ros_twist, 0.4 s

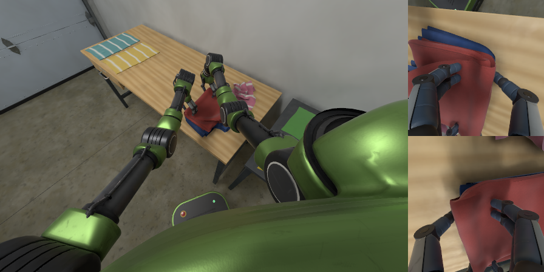R 753 -307 862, -20 -11 -97, -85 -48 23, 53, tips 0 -36 146, 12 34 147, -12 34 147. L 652 -134 861, -26 -15 -95, 80 52 -30, 53, tips 0 36 145, 12 -34 146, -12 -35 146. Base. Head -20 60. Camera 98 -25 1527, 46 -17 -87, -34 -94 0

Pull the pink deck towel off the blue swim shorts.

right_twist: {linear: {x: 0.028, y: 0.018, z: 0.004}, angular: {x: 0.09, y: -0.15, z: 0.00}}
right_gripper: {position: 0.092}
right_thumb: {thumb_x: 0.000, thumb_y: -0.028, thumb_z: 0.000}
right_index: {index_x: 0.000, index_y: 0.027, index_z: 0.000}
right_middle: {middle_x: 0.000, middle_y: 0.027, middle_z: 0.000}
left_twist: {linear: {x: 0.027, y: 0.015, z: 0.004}, angular: {x: 0.09, y: -0.17, z: 0.00}}
left_gripper: {position: 0.092}
left_thumb: {thumb_x: 0.000, thumb_y: 0.026, thumb_z: 0.000}
left_index: {index_x: 0.000, index_y: -0.024, index_z: 0.000}
left_middle: {middle_x: 0.000, middle_y: -0.026, middle_z: 0.000}
cmd_vel: {linear: {x: 0.000, y: 0.000}, angular: {z: 0.000}}
head: {pan: 0.00, tilt: 0.00}
